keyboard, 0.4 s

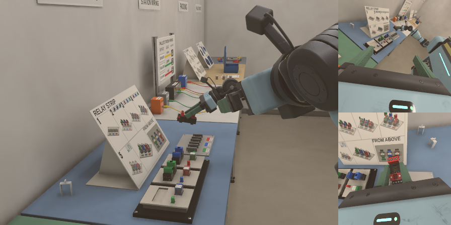R 70 390 1315, -84 54 2, 1 -2 100, 27. L 138 117 507, -11 34 94, 93 -29 21, 110. Base. Camera 542, -1 28 96, 100 3 0

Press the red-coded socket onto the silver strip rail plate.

R> d25 f45 w72 k2 e9 l9 x27
